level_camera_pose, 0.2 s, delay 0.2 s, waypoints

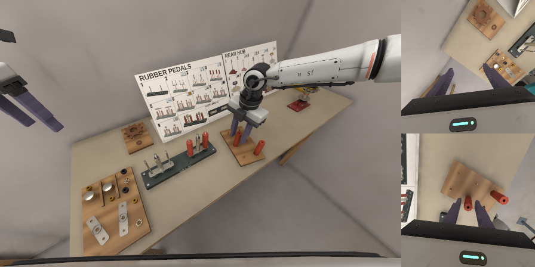R 157 430 363, 0 100 0, 64 0 -77, 42. L -459 269 277, 0 100 0, 98 0 -21, 92. Base. Head -1 48. Camera 498, 0 75 67, 100 0 0
R539607341500600500564500423042 L385567319500600500598500479092 B500500500 E500500

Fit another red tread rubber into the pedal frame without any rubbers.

R539607341500600500564500423000
